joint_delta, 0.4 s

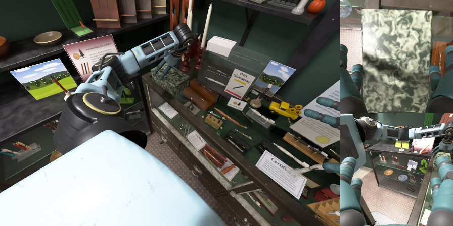R joints 45 26 -23 94 -50 93 -140, 405 -47 305, -47 88 -7, 88 46 -8, 112, tips 19 -66 131, 19 66 131, -19 66 131, -19 -66 131. L joints 46 63 -36 86 -135 106 10, 483 528 89, -2 43 -90, 100 7 0, 112, tips 19 76 126, 19 -76 126, -19 -63 132, -19 63 132. Torso joints 754. Camera 101 57 526, 38 45 -81, 76 -64 0

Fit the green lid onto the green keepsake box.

L492499498500500492505500t500500500i500500500m500514503r500486503
